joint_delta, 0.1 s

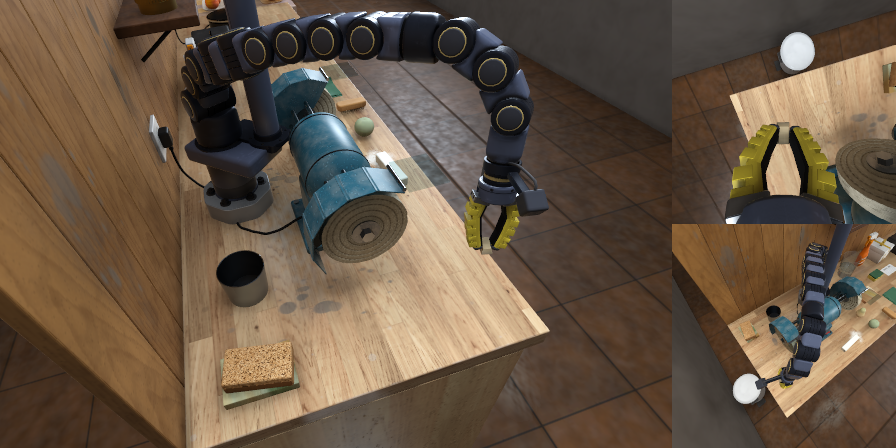R joints -69 24 -12 4 -6 30 68, 97 582 214, 24 7 -97, 39 -92 3, 11. Camera 526 600 630, -61 -38 -70, -47 88 -7

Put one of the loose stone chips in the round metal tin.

R521476520528538485478499
